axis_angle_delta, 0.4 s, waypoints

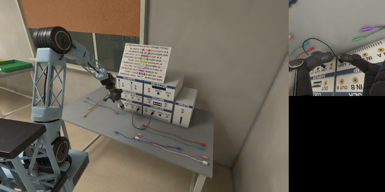R 666 -158 138, 18 -33 -93, 81 58 -5, 18, tips 0 -22 158, 30 125 157, 0 20 160, -30 124 157. Base. Camera -340 -492 774, 88 13 -45, 16 -99 4

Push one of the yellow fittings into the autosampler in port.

position: -0.6 7.4 0.4; rotation: 0.00 -0.03 -1.00 30.9; thumb: 0.0 0.0 0.0; index: 0.0 0.0 0.0; middle: 0.0 0.1 0.0
base: 0.0 0.0 0.0
